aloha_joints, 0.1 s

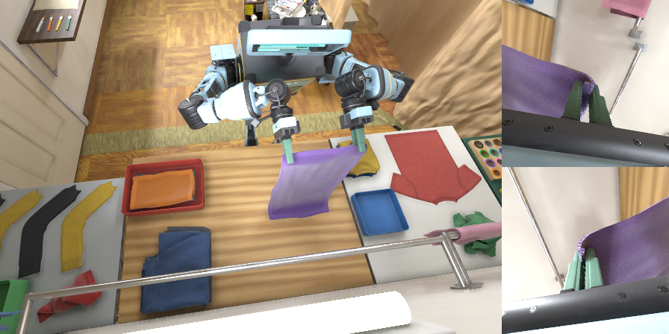R joints 139 27 -70 101 49 -91 -25, 631 -102 1190, 90 2 -43, -43 -1 -90, 4. L joints 140 30 -70 103 49 -93 -24, 626 129 1190, 90 2 -44, 44 2 90, 12. Torso joints 319. Base. Camera 942 -287 1835, -43 9 -90, 16 99 2
[2.440, 0.525, -1.224, 1.797, 0.864, -1.618, -0.422, 0.11, 2.433, 0.470, -1.224, 1.763, 0.848, -1.589, -0.439, 0.04, 0.319, 0.000, 0.000, 0.000]

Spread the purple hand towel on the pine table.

[2.434, 0.537, -1.198, 1.856, 0.947, -1.697, -0.391, 0.05, 2.424, 0.481, -1.201, 1.825, 0.926, -1.669, -0.410, 0.00, 0.319, 0.000, 0.000, 0.000]
